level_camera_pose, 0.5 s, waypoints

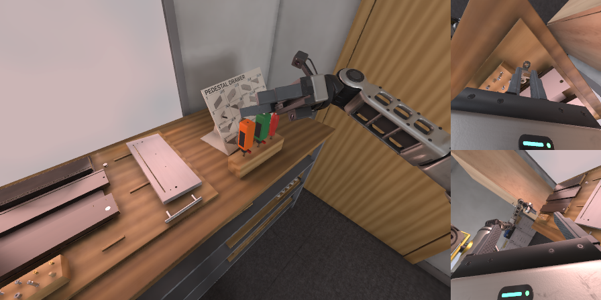R 54 160 312, -96 8 -25, -15 64 76, 110. L -558 449 21, 0 100 0, -95 0 30, 18. Base. Camera 540, 0 66 75, 100 0 0
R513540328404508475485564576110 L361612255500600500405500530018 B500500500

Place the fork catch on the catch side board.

L357610266500600500422500562000
